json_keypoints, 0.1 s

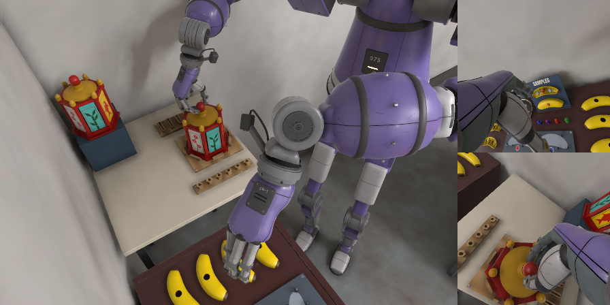R 263 -418 984, -31 16 -94, 85 -40 -35, 23, tips 14 27 125, 24 64 126, 6 64 124, -10 43 56. L 604 -7 1115, 0 0 -100, -100 0 0, 96, tips 15 12 123, 21 -106 124, 4 -106 125, -13 -107 122. Base. Camera 812 148 1632, -50 -43 -75, -58 81 -8
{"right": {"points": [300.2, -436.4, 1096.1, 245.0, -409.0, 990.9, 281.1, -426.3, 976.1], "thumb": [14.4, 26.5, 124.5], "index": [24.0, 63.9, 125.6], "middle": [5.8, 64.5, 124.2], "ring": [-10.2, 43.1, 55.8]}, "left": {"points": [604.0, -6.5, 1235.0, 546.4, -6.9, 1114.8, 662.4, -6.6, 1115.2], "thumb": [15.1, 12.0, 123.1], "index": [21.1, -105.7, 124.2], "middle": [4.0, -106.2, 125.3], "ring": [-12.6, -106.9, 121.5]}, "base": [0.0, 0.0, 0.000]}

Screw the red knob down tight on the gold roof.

{"right": {"points": [286.0, -453.8, 1095.1, 254.8, -409.0, 987.4, 269.7, -430.6, 977.7], "thumb": [17.2, 33.6, 122.6], "index": [23.1, 59.8, 124.5], "middle": [6.4, 65.0, 124.2], "ring": [-10.2, 42.1, 57.8]}, "left": {"points": [604.4, -6.8, 1235.0, 546.8, -7.2, 1114.9, 662.8, -6.9, 1115.2]}}
